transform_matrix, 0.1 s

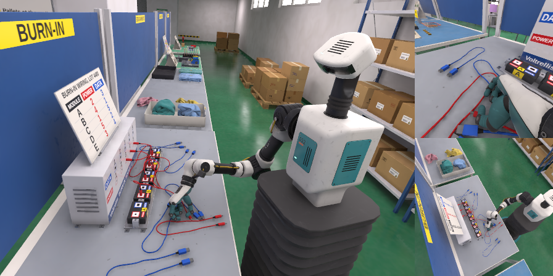R 410 -191 857, -13 53 -84, 97 23 0, 12, tips 18 28 107, 18 65 108, 6 44 74, -10 41 66, -21 39 60. Base. Camera 607 555 1619, -31 -84 -44, -95 31 8
matrix: -0.195 0.972 -0.128 0.410 0.816 0.234 0.529 -0.191 0.544 -0.001 -0.839 0.857; gripper: 0.012; thumb: 0.018 0.028 0.107; index: 0.018 0.065 0.108; middle: 0.006 0.044 0.074; ring: -0.010 0.041 0.066; little: -0.021 0.039 0.060
base: 0.000 0.000 0.000

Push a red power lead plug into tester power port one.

matrix: -0.197 0.973 -0.124 0.411 0.815 0.233 0.530 -0.205 0.545 0.003 -0.839 0.868; gripper: 0.013; thumb: 0.014 0.026 0.108; little: -0.021 0.039 0.059
